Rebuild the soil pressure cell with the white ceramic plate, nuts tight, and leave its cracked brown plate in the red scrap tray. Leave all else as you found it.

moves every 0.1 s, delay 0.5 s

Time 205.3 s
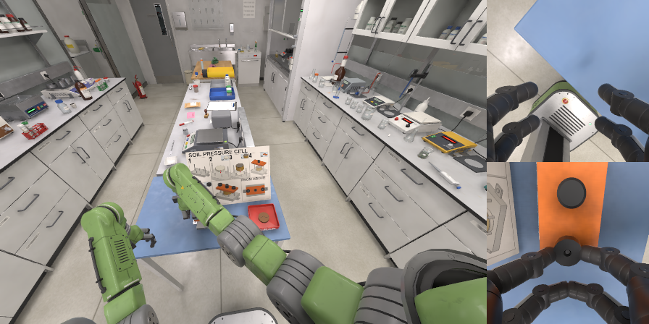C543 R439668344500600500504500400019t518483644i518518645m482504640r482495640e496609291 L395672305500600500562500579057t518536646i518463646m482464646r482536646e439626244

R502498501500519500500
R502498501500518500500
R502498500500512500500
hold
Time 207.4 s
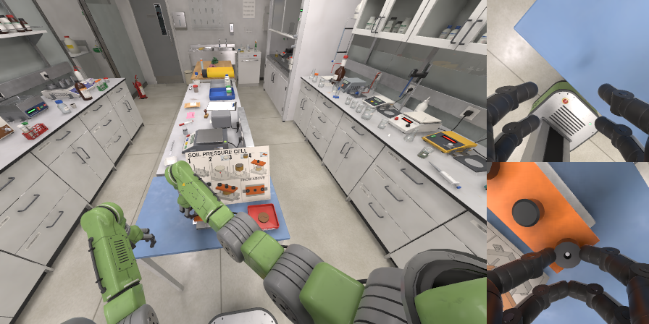C543 R440667346500600500446500416021t517481645i518518645m482505641r482494641e495609292 L395672305500600500562500579057t518536646i518463646m482464646r482536646e438626244

R535479484t500494501i500505501m500513504r500487504
R546483479t501490502i500509501m500518505r500482505
R552487476t501495501i500504501m500511503r500489503
R554490475t501491501i500509501m500513502r500487502
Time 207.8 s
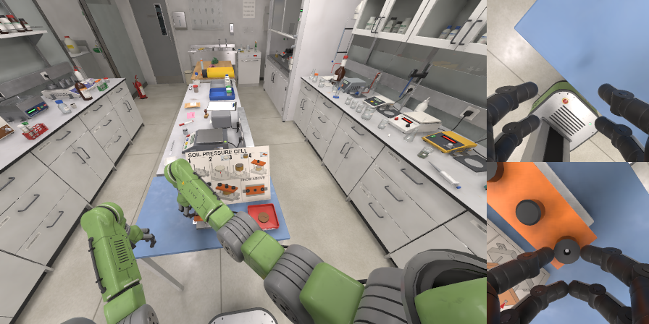C543 R440663347500600500445500416024t518480644i518520645m482507641r482492641e495608293 L395672305500600500562500579057t518536646i518463646m482464646r482536646e438626244

R553490476t500488501i500512501m500514501r500486501
R552490477t500484500i500516500m500517500r500483500
R549491478t500487500i500514500m500515500r500485500
R539493482t500494500m500510500
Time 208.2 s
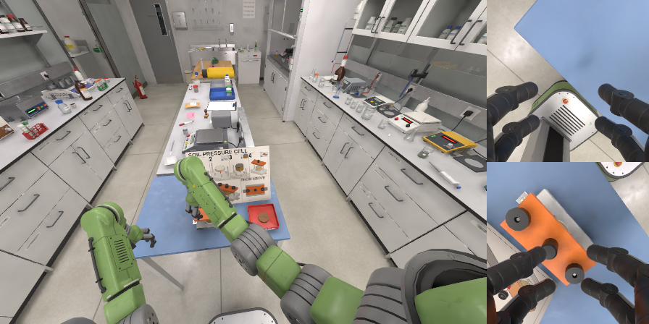C543 R460654337499600501445500417043t518470646i518529646m482526646r482474646e508616284 L395672305500600500562500579057t518536646i518463646m482464646r482536646e438626244

R528495487
R515498493
hold
hold
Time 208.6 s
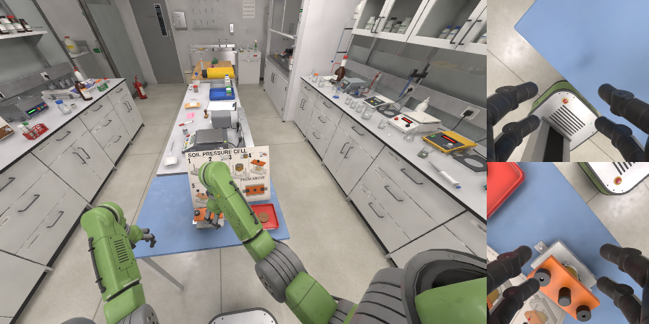C543 R479650329499600501445500417073t518454647i518543647m482542647r482457647e524617272 L395672306500600500562500579057t518536646i518463646m482464646r482536646e438626244

hold
hold
hold
R502500498
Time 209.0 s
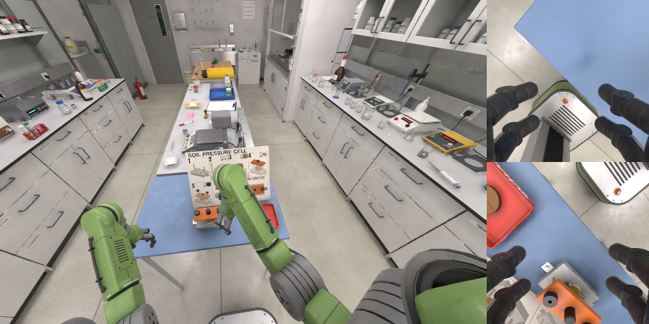C543 R486649326500600500445500417079t518452647i518547647m482547647r482453647e528615267 L394672306500600500562500579057t518536646i518463646m482464646r482536646e438626245

R502500498
hold
hold
hold
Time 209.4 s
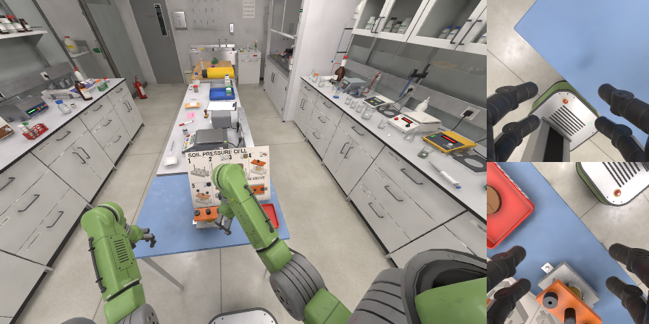C543 R486649326500600500445500416079t518452647i518547647m482547647r482453647e528614267 L395672306500600500562500579057t518536646i518463646m482464646r482536646e438626244

hold
hold
hold
hold
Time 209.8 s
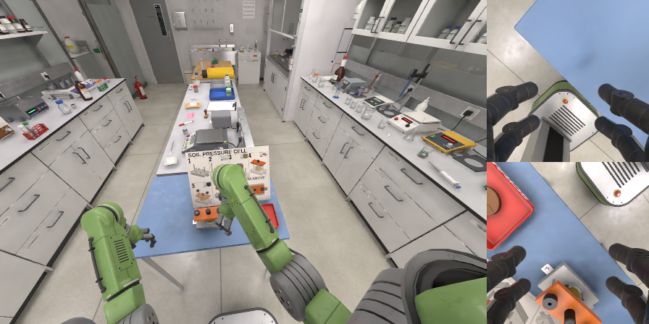C543 R487649326500600500445500416079t518452647i518547647m482547647r482453647e528615267 L395672306500600500562500579057t518536646i518463646m482464646r482536646e438626244

hold
hold
hold
hold
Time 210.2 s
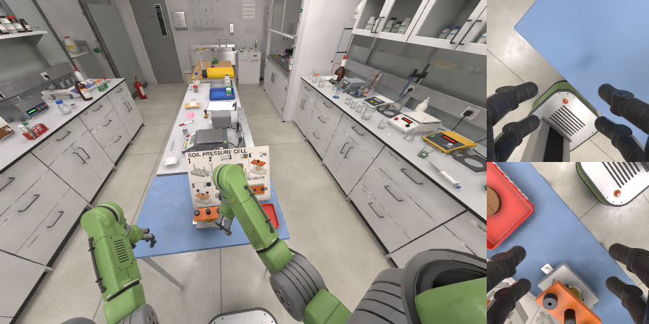C543 R487649326500600500445500416079t518452647i518547647m482547647r482453647e528615267 L394672306500600500562500579057t518536646i518463646m482464646r482536646e438626244

hold
hold
hold
hold
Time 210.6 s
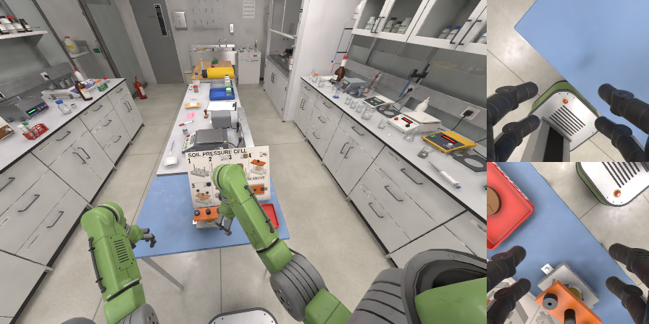C543 R487649326500600500445500416079t518452647i518547647m482547647r482453647e528615267 L395672306500600500562500579057t518536646i518463646m482464646r482536646e438626244

hold
hold
hold
hold
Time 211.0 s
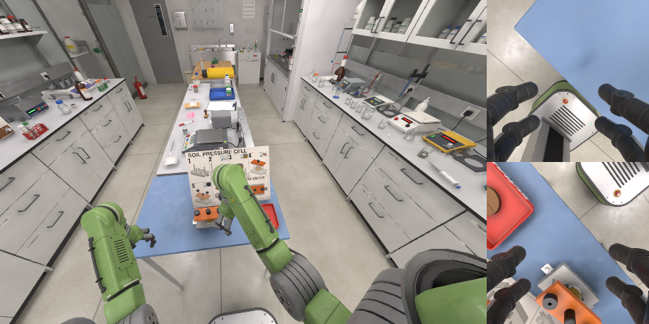C543 R487649326500600500445500416079t518452647i518547647m482547647r482453647e528615267 L395672306500600500562500579057t518536646i518463646m482464646r482536646e438626244

done
